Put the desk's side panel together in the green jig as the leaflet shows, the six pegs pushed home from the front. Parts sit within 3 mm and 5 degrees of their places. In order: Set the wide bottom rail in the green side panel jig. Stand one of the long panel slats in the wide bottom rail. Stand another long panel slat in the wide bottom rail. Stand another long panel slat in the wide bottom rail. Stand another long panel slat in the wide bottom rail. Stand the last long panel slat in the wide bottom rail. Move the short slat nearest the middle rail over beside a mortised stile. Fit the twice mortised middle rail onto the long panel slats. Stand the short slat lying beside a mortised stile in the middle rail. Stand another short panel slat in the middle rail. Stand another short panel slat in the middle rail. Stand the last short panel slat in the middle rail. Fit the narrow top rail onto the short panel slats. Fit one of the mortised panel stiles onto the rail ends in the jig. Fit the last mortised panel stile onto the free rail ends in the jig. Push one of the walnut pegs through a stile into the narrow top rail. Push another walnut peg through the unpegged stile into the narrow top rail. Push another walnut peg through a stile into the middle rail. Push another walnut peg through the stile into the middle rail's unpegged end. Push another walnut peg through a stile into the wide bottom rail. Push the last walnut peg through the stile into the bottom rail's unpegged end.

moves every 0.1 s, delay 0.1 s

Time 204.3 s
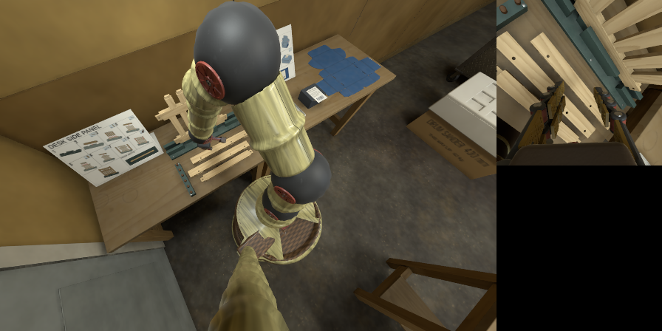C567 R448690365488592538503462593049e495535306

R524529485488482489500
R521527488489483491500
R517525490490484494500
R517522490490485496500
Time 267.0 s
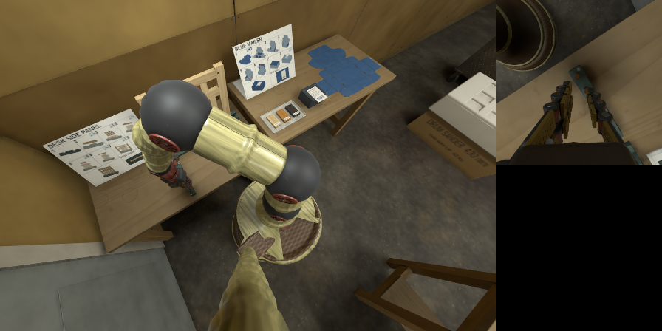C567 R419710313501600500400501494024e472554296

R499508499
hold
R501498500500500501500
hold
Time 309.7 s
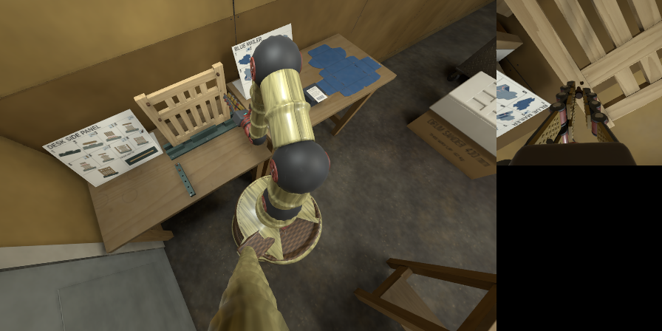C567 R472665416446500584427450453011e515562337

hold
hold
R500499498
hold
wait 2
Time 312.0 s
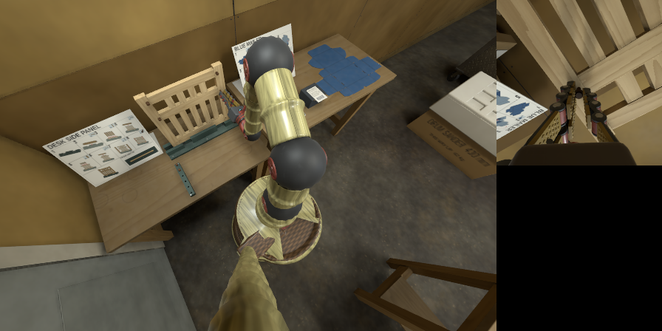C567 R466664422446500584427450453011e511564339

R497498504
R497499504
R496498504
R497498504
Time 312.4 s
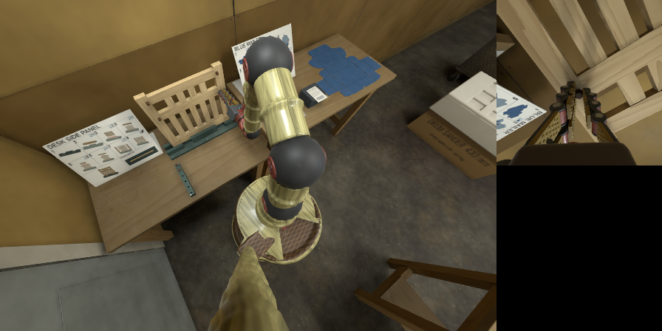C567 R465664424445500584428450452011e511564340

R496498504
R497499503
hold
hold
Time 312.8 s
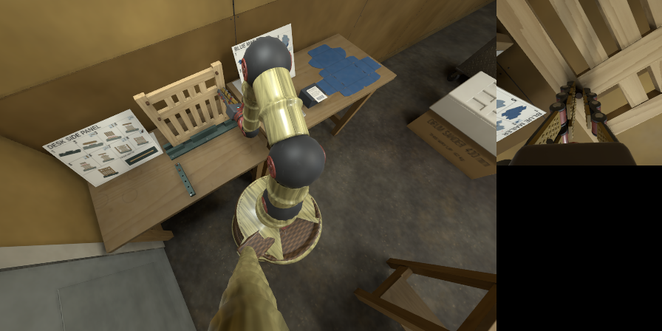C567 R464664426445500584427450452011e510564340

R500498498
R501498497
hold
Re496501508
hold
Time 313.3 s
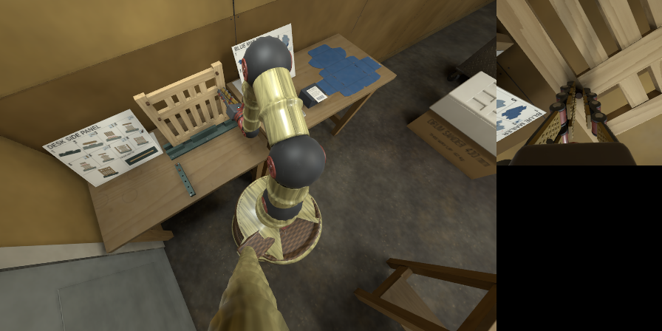C567 R464664426445500584427450452011e510564340

hold
hold
hold
R500498498500500500510
R500498498500500500509
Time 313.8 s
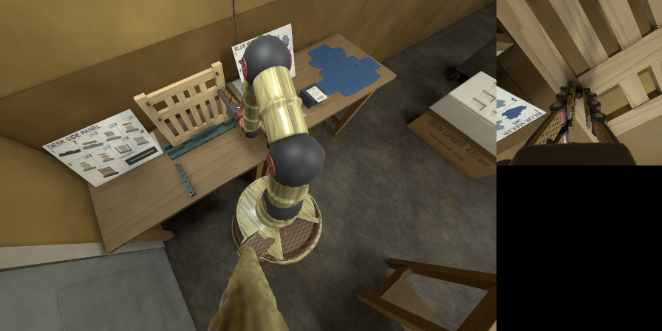C567 R464664426445500584427450452011e510564341

hold
hold
hold
hold
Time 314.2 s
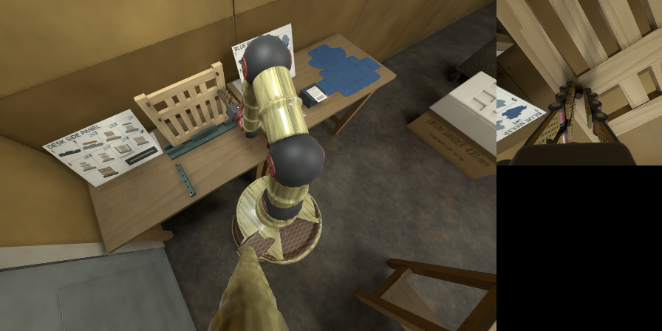C567 R464664425445500584427450453016e510564341

R501499499
R505499493
R510499484500500501504
R510501473495500504500
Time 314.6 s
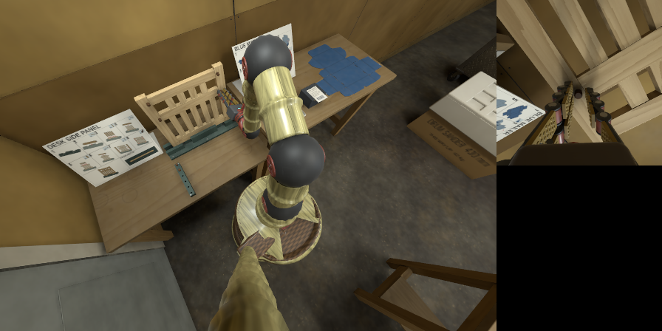C567 R465665424445500584427450453020e511564340

R505504466488500509500
R493509467479500515500
R482513472473501519500
R476514476470502521500
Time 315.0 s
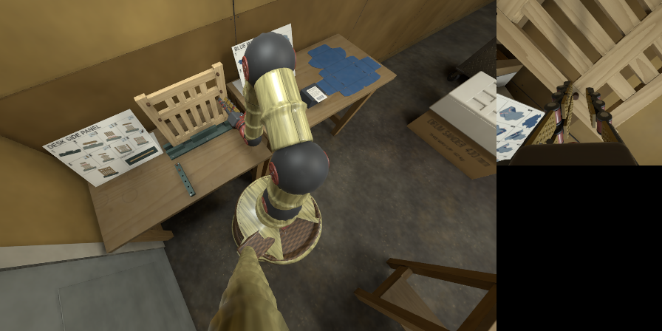C567 R465667412445509583437431466024e511560336

R475514476468503521500
R476514475468505520500
R477514475468507519500
R477515475468508518500
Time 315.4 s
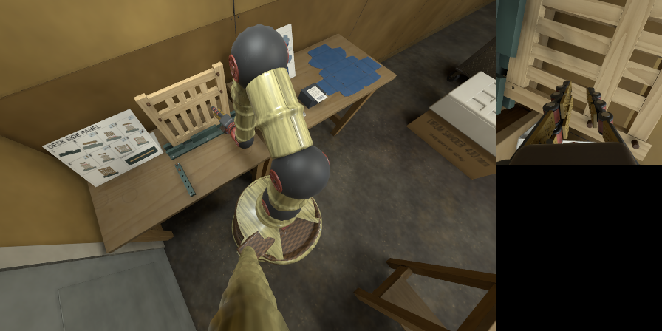C567 R455674402444529578460408506024e505553328

R477514476468510518500
R477514476468512517500
R477514476468514516500
R477514475468515515500
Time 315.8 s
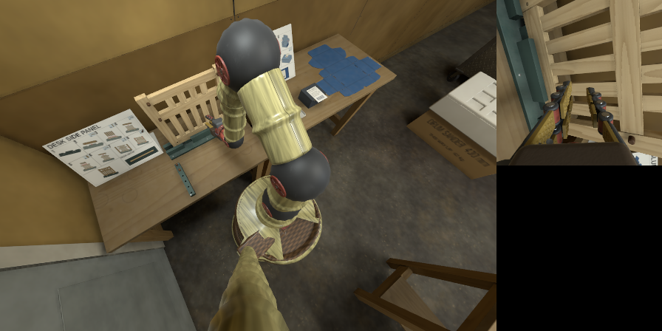C567 R446681392446549569488415551024e500547321

R477514475469516514500
R477514476469518513500
R477514476469520512500
R477514476470521511500
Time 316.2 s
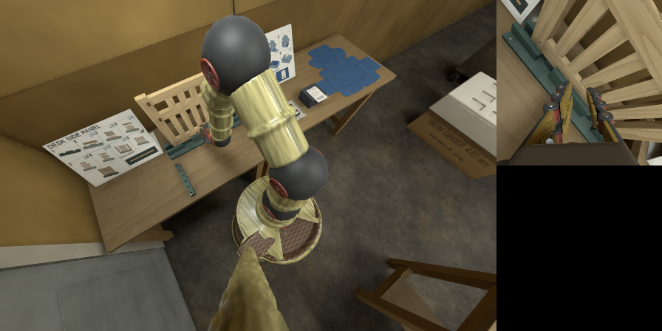C567 R436687382451566556520446582024e496544316

R478514475471522510500
R478513476472523509500
R478514476472525507500
R477514476473526506500
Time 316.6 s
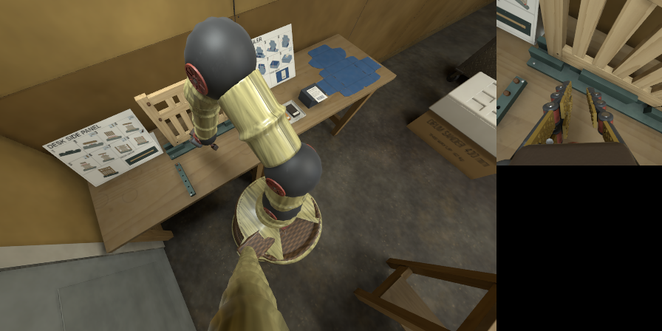C567 R428693373456579543549481585024e490543314

R477514475474527504500
R478514475475528502500
R478514475476530500500
R478512476480529498500
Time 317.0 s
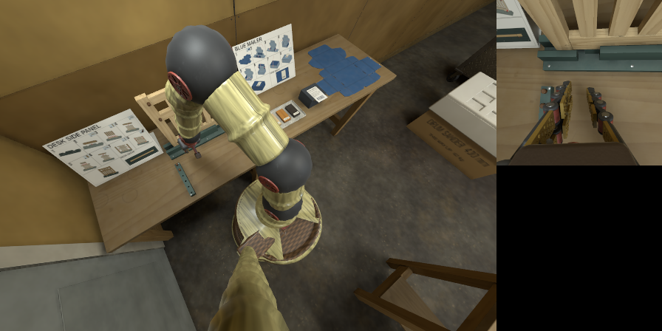C567 R417701362467591525582514555024e482546314

R479511476483527497500
R479511478485528496500
R480512476485531495500
R479513477486533493500
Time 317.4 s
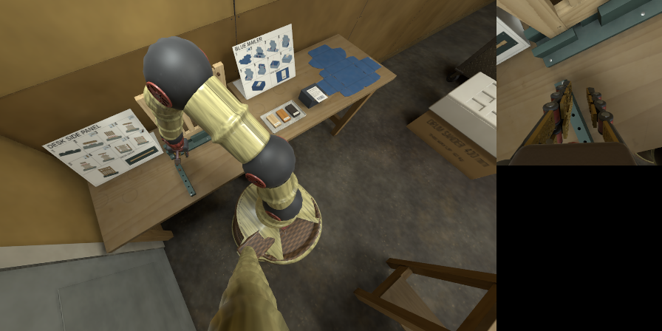C567 R410705354479597514596518520024e472550314

R480512478488533492500
R482512480490531492500
R486513484493526494500
R490514488496519495500
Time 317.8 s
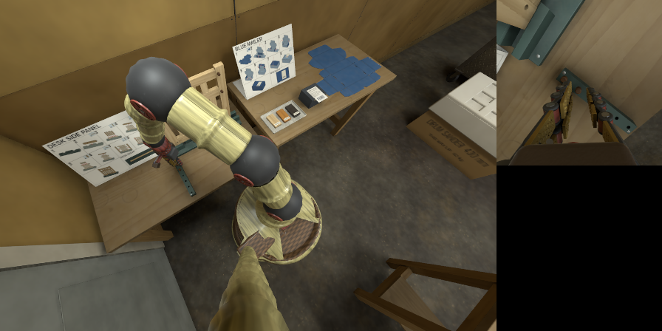C567 R401711345495600504596506472024e461557314

R496515493498511497500
R499512497499505499500
R501506499
hold
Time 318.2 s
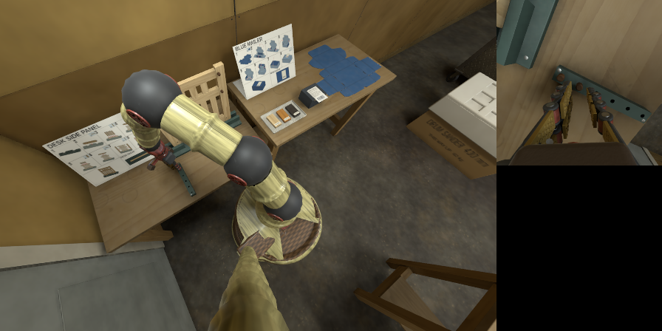C567 R398718341501600500589499454024e455564315

R501498500500500501500
hold
hold
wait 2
R502498500
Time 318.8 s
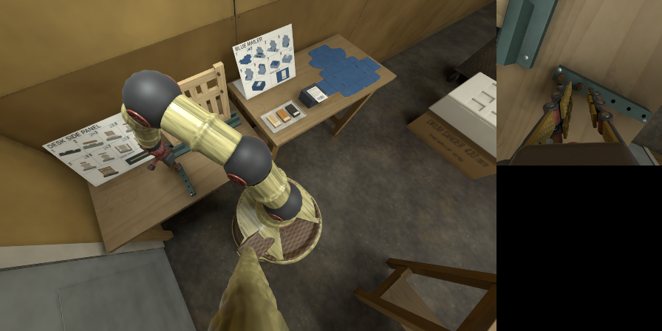C567 R398718341500600500589500454024e454564315

hold
R502498501
hold
hold
hold
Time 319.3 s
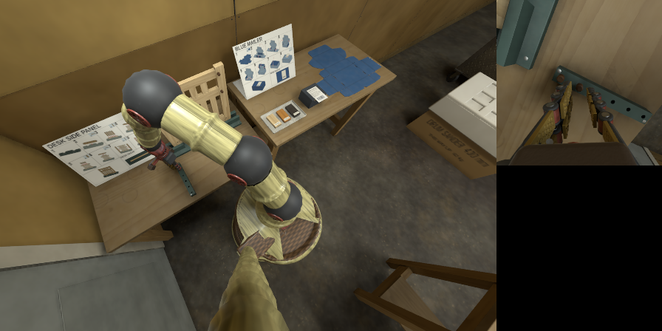C567 R398718342500600500589500454024e454564315

R502507499
R503515500
R503518500
R501513500
R501507499
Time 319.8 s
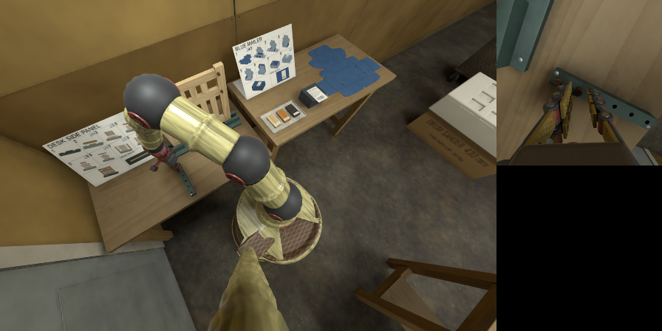C567 R399723342500600500589500454024e452567316

R501501500
hold
R501497500500500500476
R501498500
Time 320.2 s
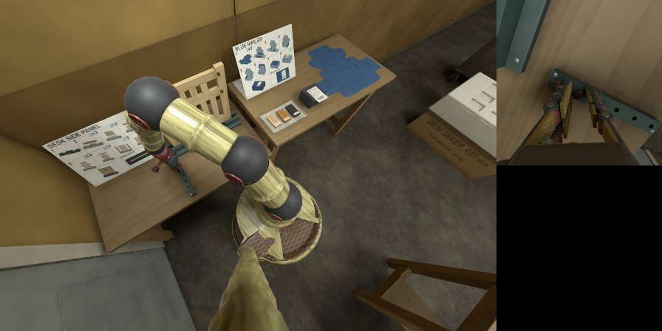C567 R399726342500600500589500454024e451569317

hold
hold
hold
hold
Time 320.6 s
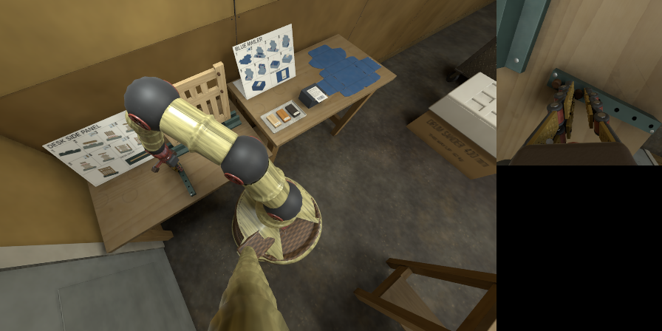C567 R399726342500600500589500454013e451569317

hold
hold
hold
hold
R501489500
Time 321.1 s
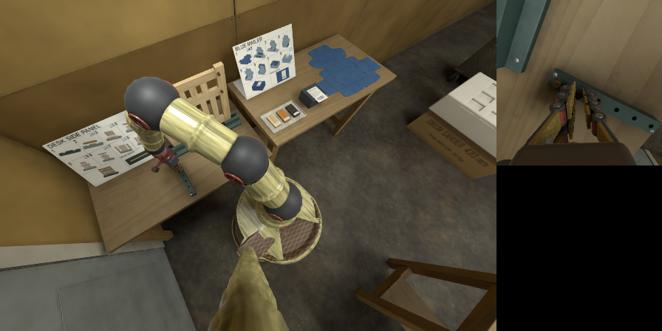C567 R399726342500600500589500454011e451569317

R502479500500500501500
R506468504501501504500
R515467510503504507500
R528479522507511514500
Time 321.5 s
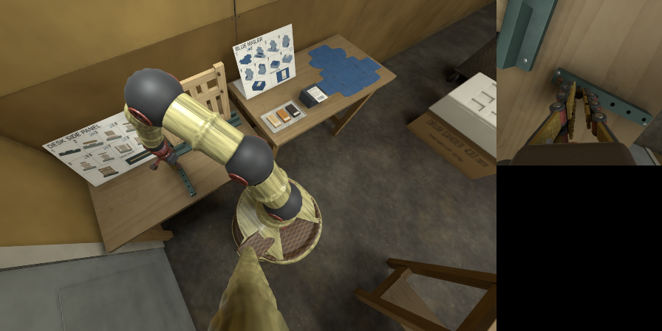C567 R400719342498600501588502453011e456563315

R537494530509516520500
R532502525508514517500
R520500516506509510500
R511499509504506505500
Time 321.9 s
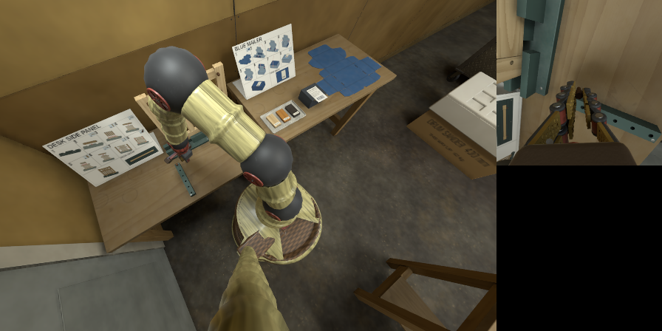C567 R411714353475596515574528439011e468555317

R510499509503505505500
R512500509503505505500
R513500508503505506500
R513500508503505506500
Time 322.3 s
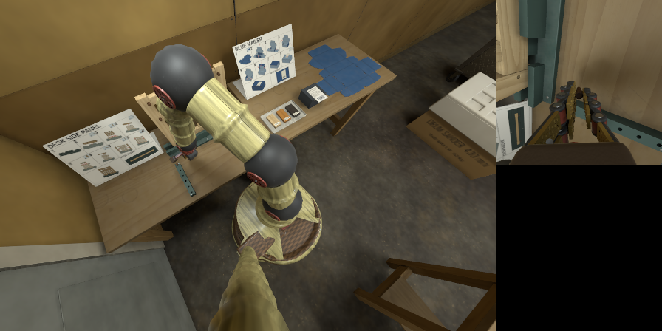C567 R415715356470593521568536436011e471554318

R513500509503505505500
R512500510503505506500
R521500518506510512500
R536502529509517519500
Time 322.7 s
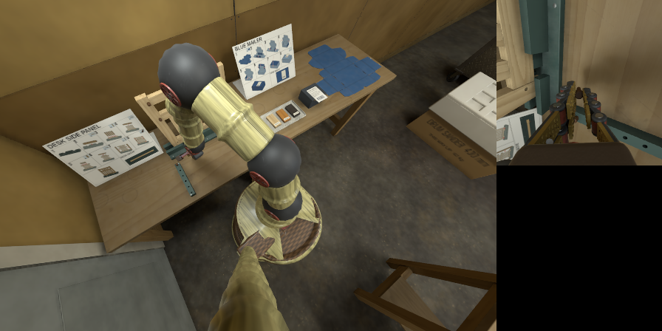C567 R420715360464589527559545433011e474555319

R547502536511521525500
R550502538511522527500
R549502538510522528500
R547503538508522529500
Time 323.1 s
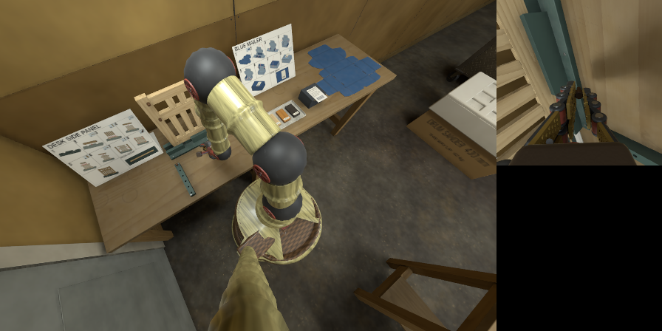C567 R437716375447568551519568429011e480563330

R547503537505521530500
R547502536504520531500
R548502536504518532500
R548503536505517533500
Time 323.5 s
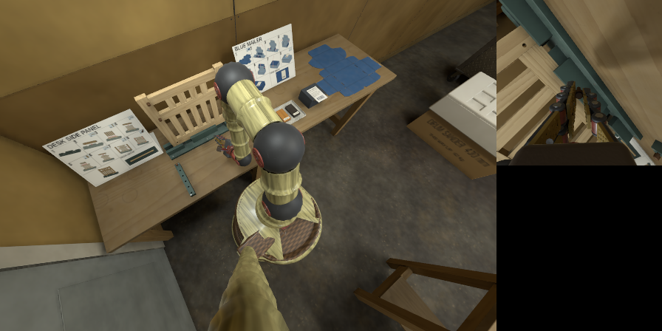C567 R456718390442541570469569434011e491583347

R546502537507514532500
R541502537508511529500
R528501536507508522500
R512501533505505515500
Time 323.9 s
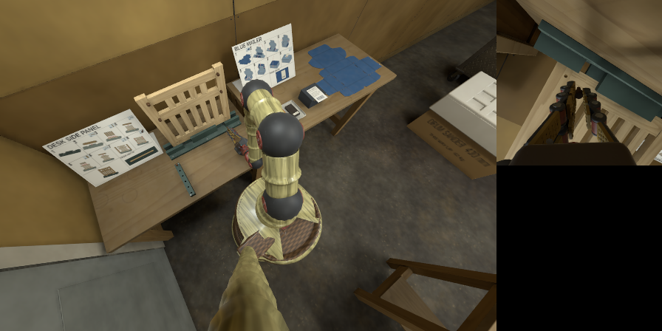C567 R472719405444509582432552448011e507607361

R500499526504502507500
R495499518502501503500
R495498509
hold
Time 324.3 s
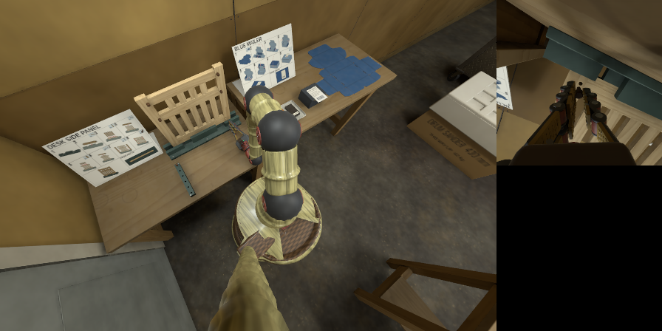C567 R473720415446499584426547452011e510616364

hold
hold
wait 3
R499499499
R499499498
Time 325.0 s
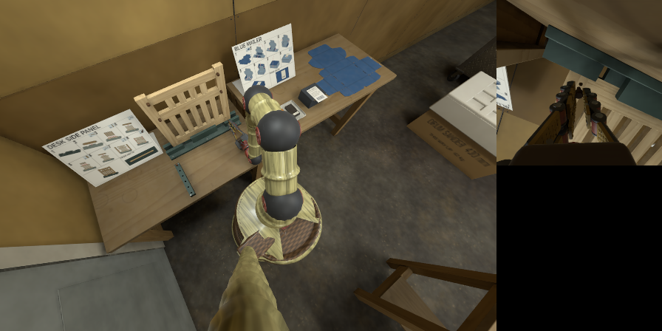C567 R472719415446500584426547453011e509616364

Re507499463
hold
hold
R500498500
R498498502
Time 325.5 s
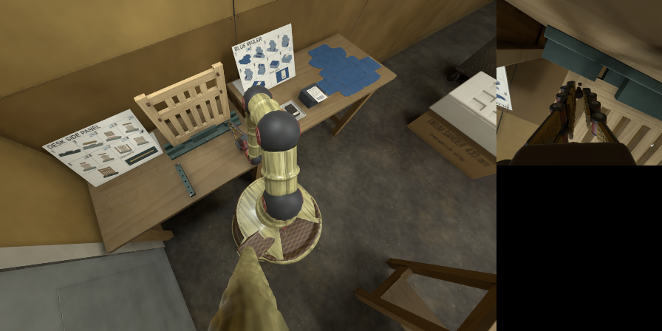C567 R472720415446500584426547453011e508616364

R497498503500500499500
R496499503499499499500
R497499503
R497498504
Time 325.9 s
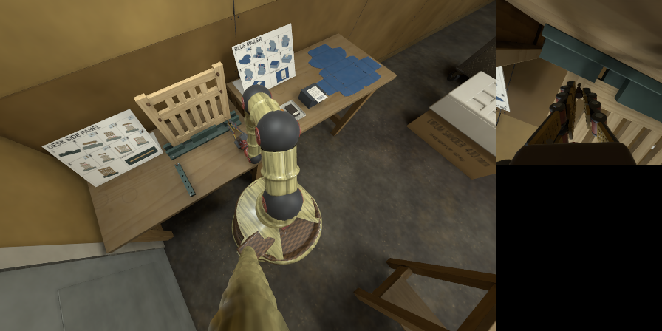C567 R471720416446501584426547452011e508615364

R497498503
R497498503
R497499503
R497499503
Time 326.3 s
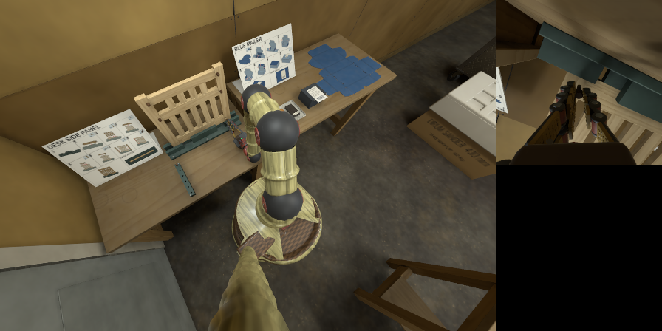C567 R470720418445501584426547451011e507615364

R497499503499499499500
R497498503
R497497504500500500500
R497498504
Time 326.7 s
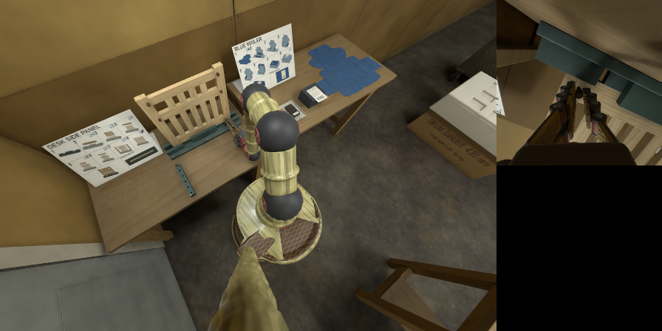C567 R468720420445502583427547450011e507614364

R497498504
R497498504
R497498503
R497499503
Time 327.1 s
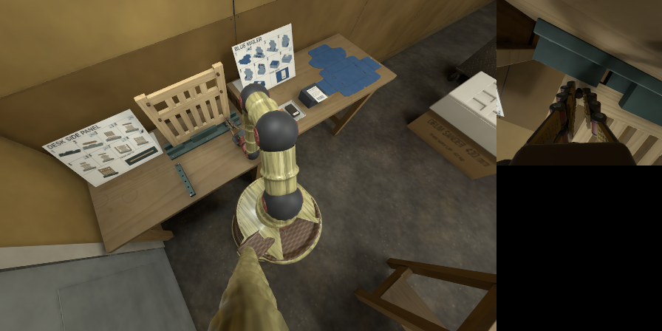C567 R467720422445502583427547451011e506614365

R497499503
R497498504
R497498504
R497498503
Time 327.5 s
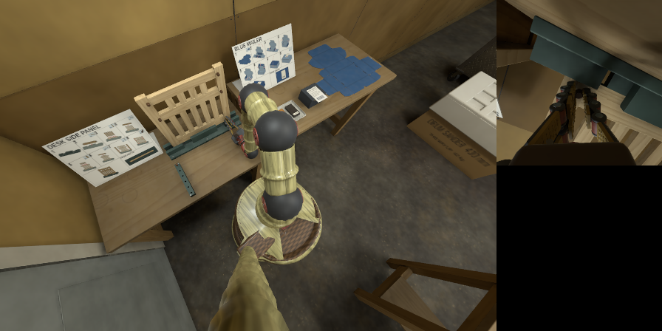C567 R466720424445502584427547451011e505614365

R498499502
R499498501
hold
hold
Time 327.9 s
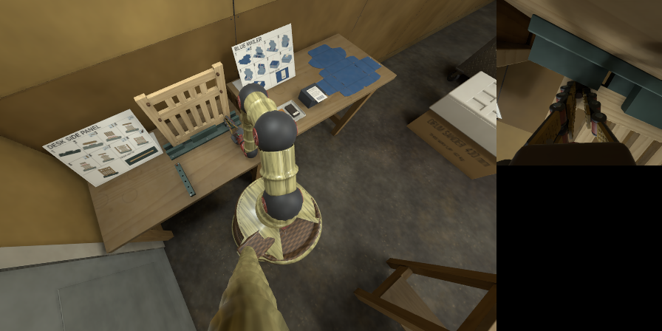C567 R465720425445502584427547451011e504614365

R500498500
hold
hold
R500498500500500500510
R500498500500500500509
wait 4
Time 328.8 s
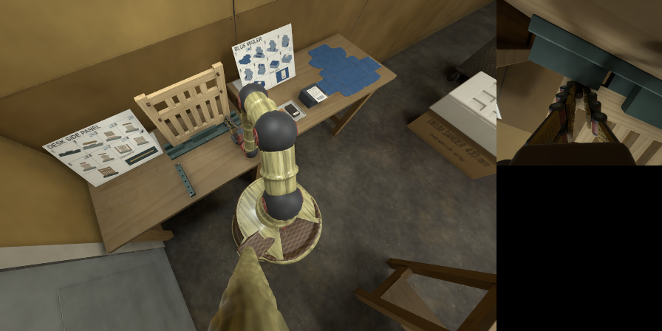C567 R465720425445502583427547451015e505614365

hold
hold
R502498497
R506498490
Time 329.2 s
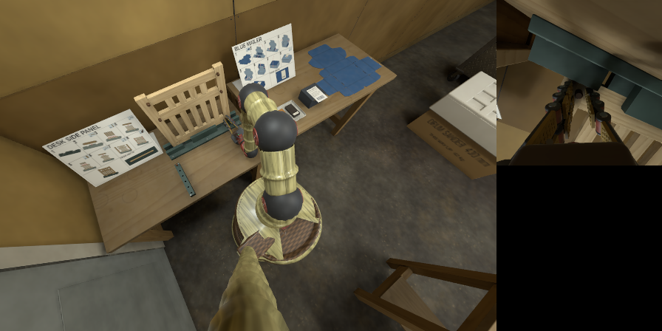C567 R465720425445502583427547451020e505614365

R508498479499500499504
R504498467496499497500
R491497461492497493500
R471496460487495486500
